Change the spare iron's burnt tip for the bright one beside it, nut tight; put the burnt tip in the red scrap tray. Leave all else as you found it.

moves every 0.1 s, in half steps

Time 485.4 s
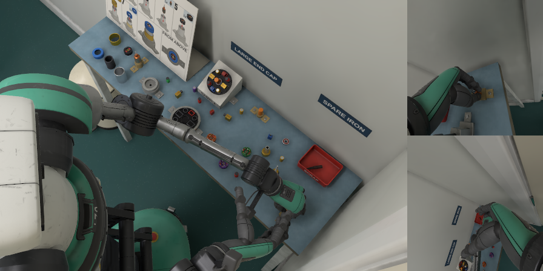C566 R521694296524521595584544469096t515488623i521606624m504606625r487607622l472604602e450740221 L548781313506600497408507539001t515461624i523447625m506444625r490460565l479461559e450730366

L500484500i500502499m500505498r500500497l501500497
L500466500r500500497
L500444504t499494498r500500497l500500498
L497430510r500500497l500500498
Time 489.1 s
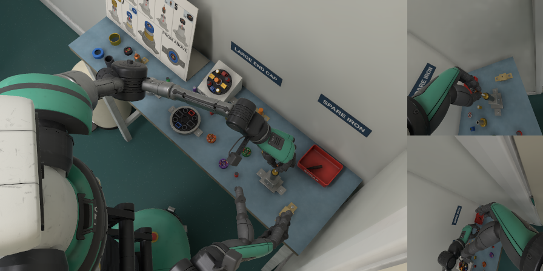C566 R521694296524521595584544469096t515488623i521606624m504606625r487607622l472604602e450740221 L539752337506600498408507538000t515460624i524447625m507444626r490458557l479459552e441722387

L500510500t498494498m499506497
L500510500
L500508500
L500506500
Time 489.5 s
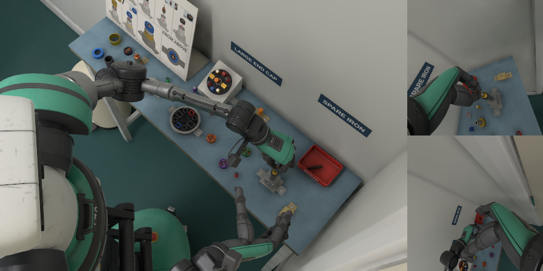C566 R521693296524521595584544469096t515488623i521606624m504606625r487607622l472604602e450740220 L539754337507600498408507538000t515460624i524447625m506445625r490458557l479459552e440723387

L500500500t498493497
hold
Lr500499499
hold
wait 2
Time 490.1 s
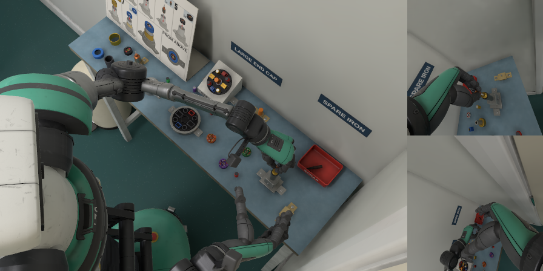C566 R521694296524521595584544469096t515488623i521606624m504606625r487607622l472604602e450740220 L539754337507600498408507538000t515460624i524447625m506445625r490457557l479459552e440723387

L500500500500502500500t499495499m500504498
L500500500500506500500t500499500m500501500
L500500500500506500500t500501500i500499500m500499500
L500500500500506500500t500501500i500498500m500499500
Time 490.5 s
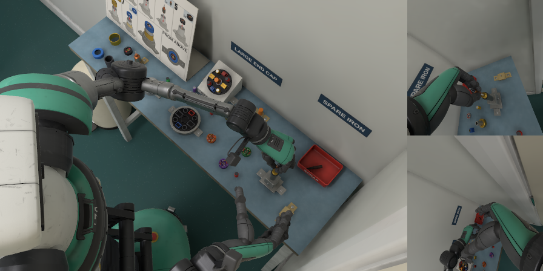C566 R521694296524521595584544469096t515488623i521606624m504606625r487607622l472604602e450740220 L539754337507600498409507541001t515461624i524447625m506444625r490457557l479459552e440722387

L500500500500506500500t500502500i500497500m500498500
L500496500500506500500t500503500i500497500m500497500
L500480500t500507500i500491501m500493500r500501502l500500502
L500460500t500511500i500487501m500489500r500502503l500501502
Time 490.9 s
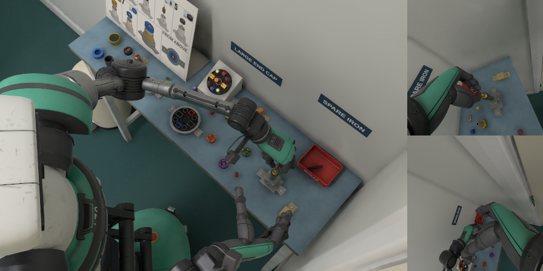C566 R521694296524521595584544469096t515488623i521606624m504606625r487607622l472604602e450740220 L539753337506600498410507544008t515464624i524442625m506440625r490457557l478459552e441722388

L502440502500498500500i500490500m500492500r500501503l500502505
L499432506t500506500i500495500r500501506l500501503
L498444522500498502500l500500503
L497468536500498502500r500501505l501500502
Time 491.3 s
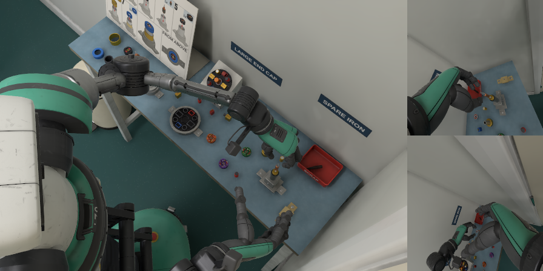C566 R521694296524521595584544469096t515488623i521606624m504606625r487607622l472604602e450740220 L539741339506600498410507543026t515473624i524432625m506432625r490459563l478460557e443718390

L497498548t500501500r500500502
L495522554500498500500r500500502l501500502
L495554550500496502500r500500501
L496578546l500500501
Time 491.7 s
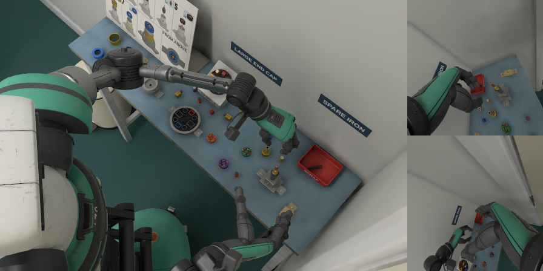C566 R521694296524521595584544469096t515488623i521606624m504606625r487607622l472604602e450740221 L538745349506600498409506541027t515474624i524432625m506432625r490460566l479460559e439717393

L496594542500496502500
L496594542
L496582538500498500500
L497566530500498500500
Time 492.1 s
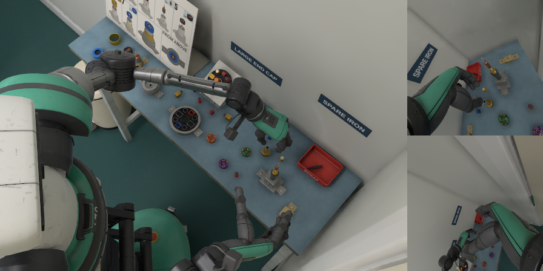C566 R521694296524521595584544469096t515488623i521606624m504606625r487607622l472604602e450740220 L537763357505600498408505539027t515474624i524432625m506432625r490460566l479461559e433720393

L498546522
L497532512
L499514506
hold
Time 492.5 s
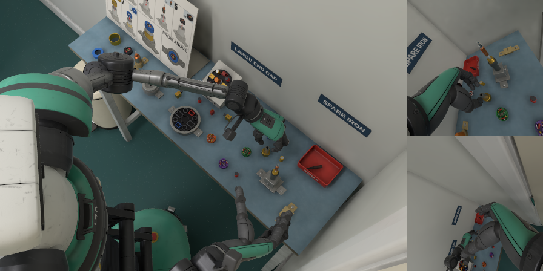C566 R521694296524521595584544469096t515488623i521606624m504606625r487607622l472604602e450740220 L537770360504600498408505539027t515474624i524432625m506432625r490460566l479461559e432721393

L500498500
hold
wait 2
L500514500
L500530500
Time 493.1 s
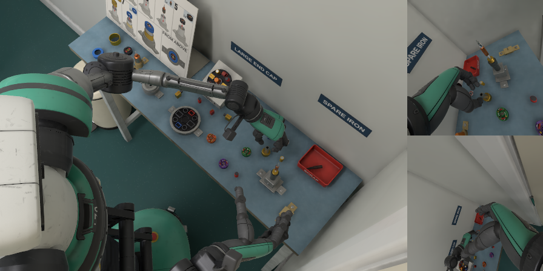C566 R521694296524521595584544469096t515488623i521606624m504606625r487607622l472604602e450740221 L537771361505600498408505539027t515474624i524432625m506432625r490460566l479461559e432721393

L500540500
L500538500
L500530498
L498522500
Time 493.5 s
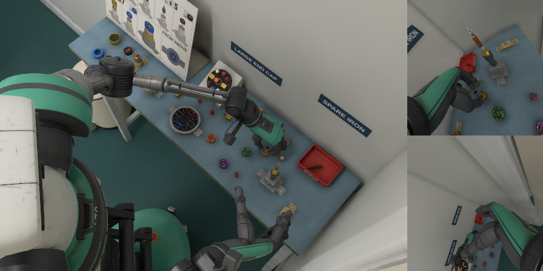C566 R521694296524521595584544469096t515488623i521606624m504606625r487607622l472604602e450740220 L537779360504600498408505539027t515474624i524432625m506432625r490460566l479461559e432723391

L500512500
hold
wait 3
Lt500498500i500503500m500503500
Lt500495500i500505500m500505500
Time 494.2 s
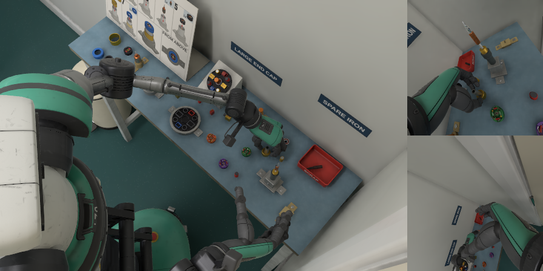C566 R521694296524521595584544469096t515488623i521606624m504606625r487607622l472604602e450740220 L537780360505600498408505539026t515474624i524433625m506433625r490460566l479461559e432724390

Li500505500
Lt500496500i500505500m500505500
Lt500496500i500505500m500505500
Lt500496500i500506500m500505500
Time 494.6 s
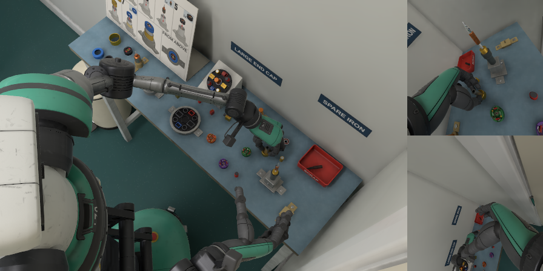C566 R521694296524521595584544469096t515488623i521606624m504606625r487607622l472604602e450740220 L537780360505600498408505539014t515468624i524439626m506439625r490460566l479461559e432724390

Lt500496500i500506500m500505500
Lt500496500i500506500m500505500
Lt500498500i500506500m500505500
Lt500497499i500502499m500501499
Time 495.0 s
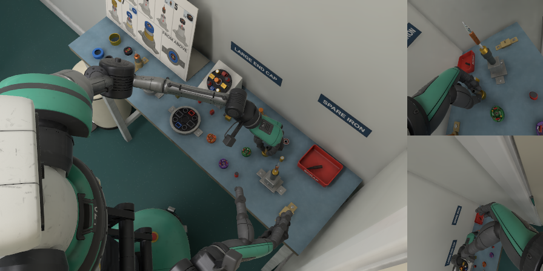C566 R521694296524521595584544469096t515488623i521606624m504606625r487607622l472604602e450740220 L537780360505600498408505539006t515466625i524446626m506444626r490460566l479461559e432724390

Lt501493497i499502498m500502498r500500498l500500499
Lt501488496i499503498m500504497r500500497l501500497
L500496500t501488496
L500480500500508500500t501490497i499505498r500500497
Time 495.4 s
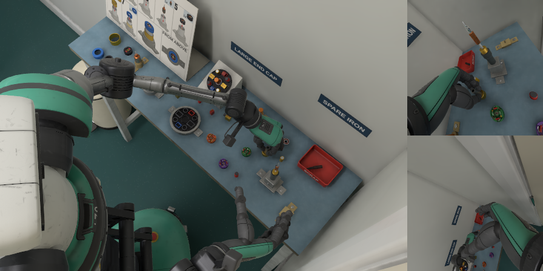C566 R521694296524521595584544469096t515488623i521606624m504606625r487607622l472604602e450740220 L537780360505600498408505539004t516464624i524445625m506443625r490460564l479461557e432724390

L500462500500520500500m500506497r500500497l501500498
L500444496500530500500l500500498
L501432492500536500500r500500497l500500498
L503426486500538500500t500490497l500500498
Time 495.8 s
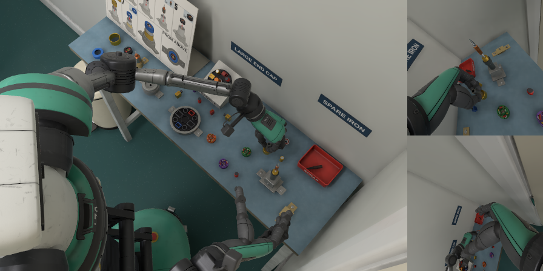C566 R521694296524521595584544469096t515488623i521606624m504606625r487607622l472604602e450740220 L537770360504600497417505555004t516464624i524446625m506444625r490460561l479461555e434720393

L504426480500538500500r500499497l500499498
L504428476500540502500
L502428476500540502500
L502428478498538500500r500499498l500499498
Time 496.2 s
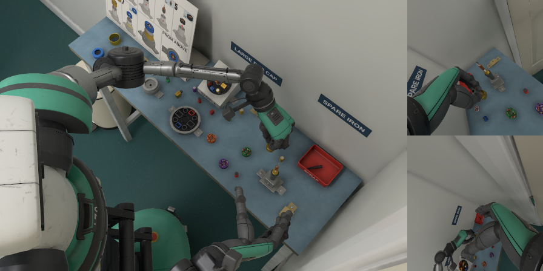C566 R521694296524521595584544469096t515488623i521606624m504606625r487607622l472604602e450740221 L537755355503600496435505576004t516464624i524446625m506444625r490459558l479460553e441715393

L502428478498538500500
L504428478500538500500
L504428476500540502500r499499499l500499500
L504428476500540502500
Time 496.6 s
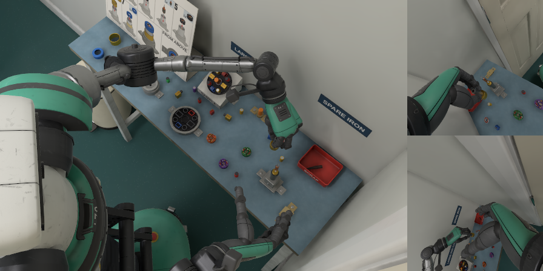C566 R521694296524521595584544469096t515488623i521606624m504606625r487607622l472604602e450740221 L538741351502600495458505590004t515464624i524446625m506444625r490458556l478459551e450711391

L504430474500538500500
L503440470500536500500
L503454464500536500500
L504476454500536502500
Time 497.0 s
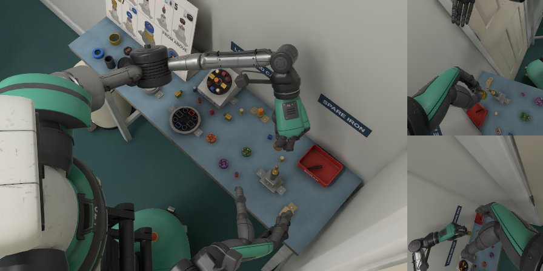C566 R521694296524521595584544469096t515488623i521606624m504606625r487607622l472604602e450740221 L539729345501600495483505598004t515464624i524446625m506444625r490458556l478458551e460705386

L507498450500534502500
L506520462500532500500
L502534480500530500500
L499536494500524500500
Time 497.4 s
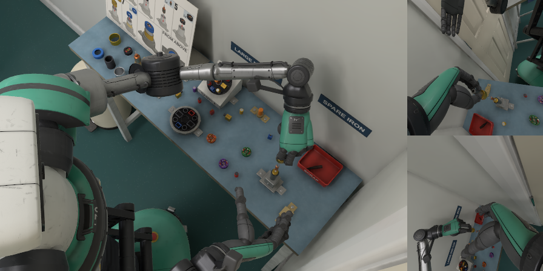C566 R521694296524521595584544469096t515488623i521606624m504606625r487607622l472604602e450740221 L540732338499600495506505600004t515464624i524446625m506444625r490458556l478458551e466703379

L498528498500516500500
L500514500
hold
hold
hold
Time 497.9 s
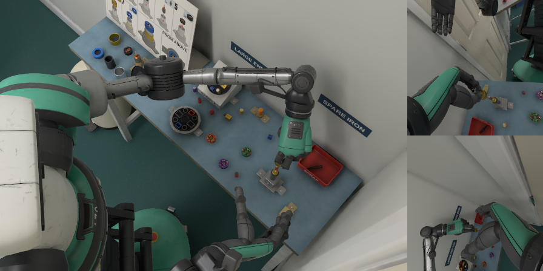C566 R521694296524521595584544469096t515488623i521606624m504606625r487607622l472604602e450740221 L540735337499600495513505599004t515464624i524446625m506444625r490458556l478458551e467703377

hold
L500502500
L498504500500500498500
L498504500
L498504502
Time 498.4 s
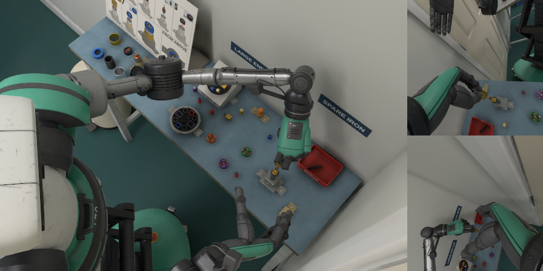C566 R521694296524521595584544469096t515488623i521606624m504606625r487607622l472604602e450740220 L540736337500600495513505599004t515464624i524446625m506444625r490458556l478458551e467704377

L498506502
L498510500
L500510500
L500512500
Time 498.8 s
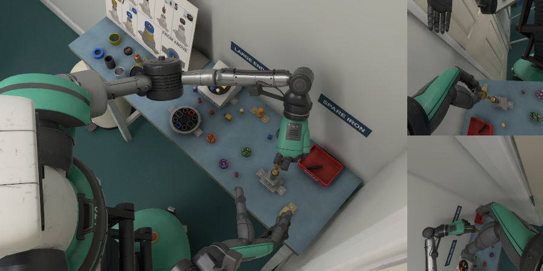C566 R521694296524521595584544469096t515488623i521606624m504606625r487607622l472604602e450740220 L539738338500600495513505599004t515464624i524446625m506444625r490458556l478458551e466705377

L500510500
L500512498
L500510500
L500510500
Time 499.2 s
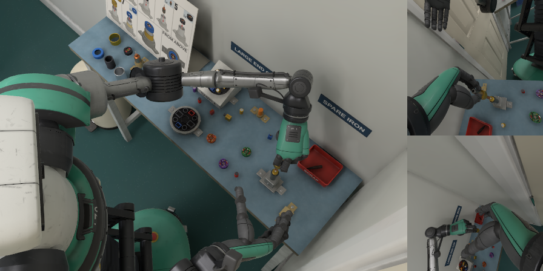C566 R521694296524521595584544469096t515488623i521606624m504606625r487607622l472604602e450740220 L539741338500600495513505599004t515464624i524446625m506444625r490458556l478458551e466705377

L500510500
L498512500
L498512500
L500510500
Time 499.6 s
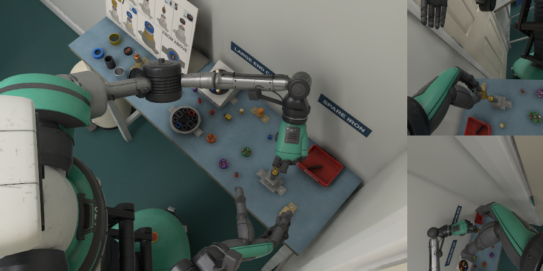C566 R521694296524521595584544469096t515488623i521606624m504606625r487607622l472604602e450740220 L539743338500600495513505599004t515464624i524446625m506444625r490458556l478458551e466706377

L500510500
L500510500
L500512500
L500512500
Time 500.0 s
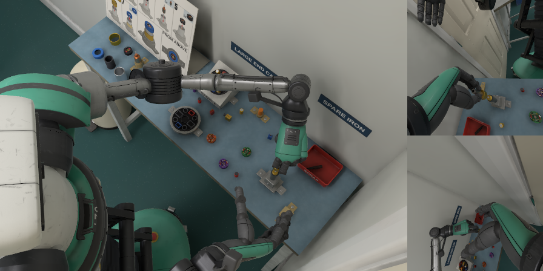C566 R521694296524521595584544469096t515488623i521606624m504606625r487607622l472604602e450740220 L540745338500600495513505599004t515464624i524446625m506444625r490458556l478458551e466707376

L498510500
L498510500
L500510500
L500510500
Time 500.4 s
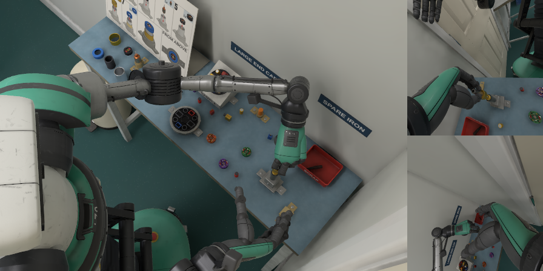C566 R521694296524521595584544469096t515488623i521606624m504606625r487607622l472604602e450740220 L539748338500600495513505599004t515464624i524446625m506444625r490458556l478458551e465708376

L500510498t501490497i499503499r500499500
L500512500
L500512500
L500510500
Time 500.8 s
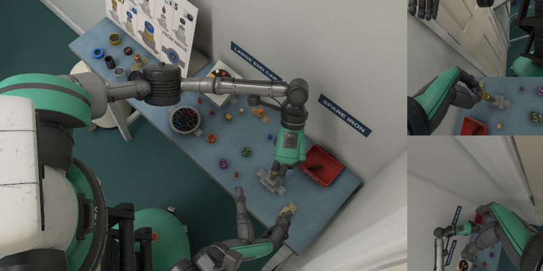C566 R521694296524521595584544469096t515488623i521606624m504606625r487607622l472604602e450740220 L539750337500600495513505599004t516464624i524446625m506444625r490457556l478458551e465708375

L500510500
L500510500
L500512498
L498510498
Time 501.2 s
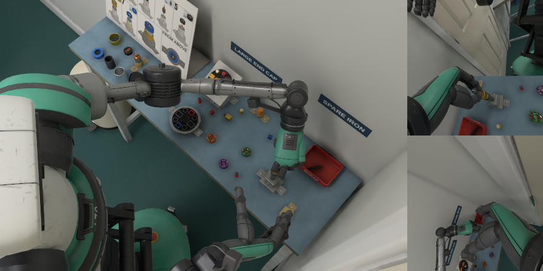C566 R521694296524521595584544469096t515488623i521606624m504606625r487607622l472604602e450740220 L540753337500600495513505599004t516464624i524446625m506444625r490457556l478458551e465709375

L498510500
L500510500
L500512500
L500512498
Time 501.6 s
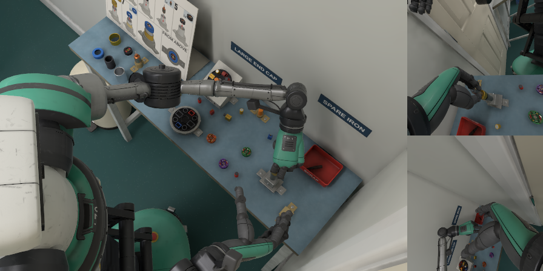C566 R521694296524521595584544469096t515488623i521606624m504606625r487607622l472604602e450740221 L539755338500600495513505599004t516464624i524446625m506444625r490457556l478458551e465710374

L500508498
hold
L500498500
hold
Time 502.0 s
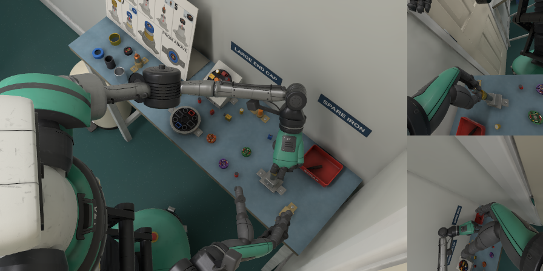C566 R521694296524521595584544469096t515488623i521606624m504606625r487607622l472604602e450740221 L539755338500600495513505599004t516464624i524446625m506444625r490457556l478458551e465710374

hold
hold
hold
hold
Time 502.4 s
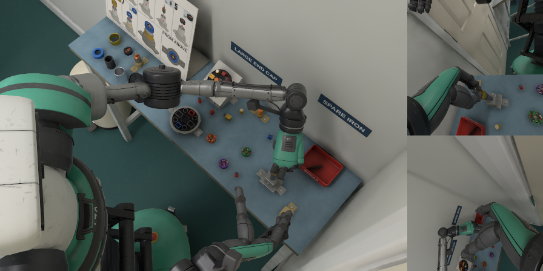C566 R521694296524521595584544469096t515488623i521606624m504606625r487607622l472604602e450740220 L539755338500600495513505599004t516464624i524446625m506444625r490457556l478458551e465710374

Lt500494498i499502499m500503499
Lt500499500i500501500m500501500
Lt500501500i500499500m500499500
Lt500501500i500498500m500498500
Lt500502500i500497500m500498500
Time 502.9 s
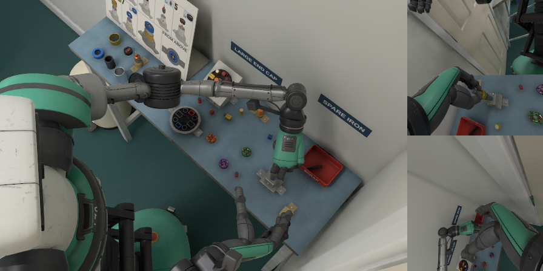C566 R521694296524521595584544469096t515488623i521606624m504606625r487607622l472604602e450740220 L539755337500600495513505599008t516466624i524444625m506443625r490457556l478458551e465710374

Lt500502500i500497500m500497500
Lt500508500i500490500m500492500r500501502l500501501
Lt499512500i500486500m500487500r500500504l501502505
Lt499509500r500501504l500501503
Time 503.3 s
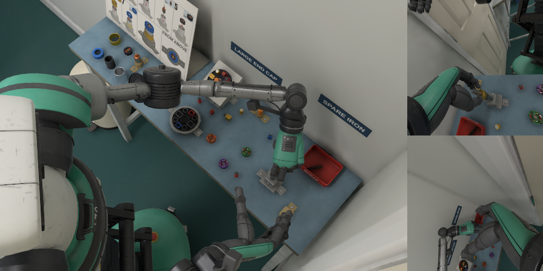C566 R521694296524521595584544469096t515488623i521606624m504606625r487607622l472604602e450740220 L539755337500600495513505599023t516473624i524435625m507435625r490458558l478459553e465710374

Lr500503504l501502505
L500500500r500502504l500500503
Lt500501500r500501505
L500504500502494500500l500500502
